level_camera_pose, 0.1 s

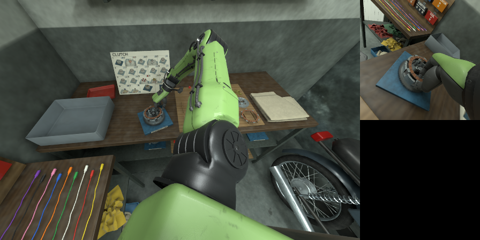R -122 562 528, -2 100 -1, -91 -2 -41, 3, tips 15 35 124, 16 61 125, 7 45 63, -10 43 55. Base. Head -66 52. Camera 645, 0 79 61, 100 0 0
R469640382498600499409498459003t500500500i500500500m500500500r500500500 B500500500 E500500

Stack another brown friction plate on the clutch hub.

R469641382498600499409498459000t501513496i502487495m500500501
